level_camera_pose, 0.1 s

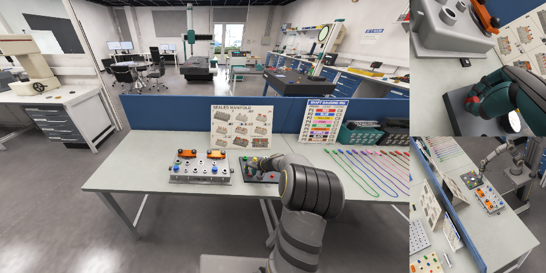R 243 606 480, 0 100 0, -46 0 89, 8, tips 13 29 105, 20 48 106, 5 51 105. Base. Camera 639, 0 59 81, 100 0 0
R561652370500600500454500589008t500500500i500500500m500500500 B500500500

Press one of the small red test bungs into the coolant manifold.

R561651370500600500454500589000t501507498i499497499m500497499
